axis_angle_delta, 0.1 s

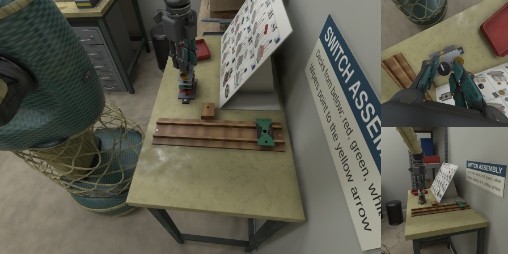R 550 5 120, -1 0 -100, 67 74 -1, 35. Camera 643 -550 521, -11 59 -80, 99 7 -8

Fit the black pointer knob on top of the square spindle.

position: 0.0 0.0 1.2; gripper: 4.7
